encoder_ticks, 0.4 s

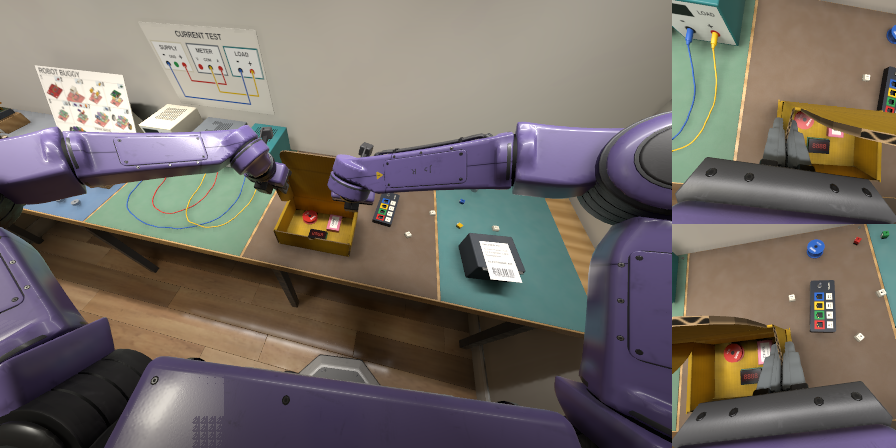R joints 124 10 59 101 66 72 73, 542 7 1011, 54 -4 -84, -5 -100 1, 7. L joints 131 49 46 111 73 62 32, 564 214 1011, 45 -7 -89, -17 -99 -1, 6. Torso joints 755. Base. Camera 122 9 1462, 59 7 -80, 12 -99 0
3460,2165,2717,3192,2795,2869,2883,7,3539,2605,2572,3312,2880,2751,2413,6,755,0,0,2048

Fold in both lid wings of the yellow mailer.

3472,2093,2675,3271,2632,2905,3154,4,3537,2682,2509,3479,2525,2688,2782,4,754,0,0,2048
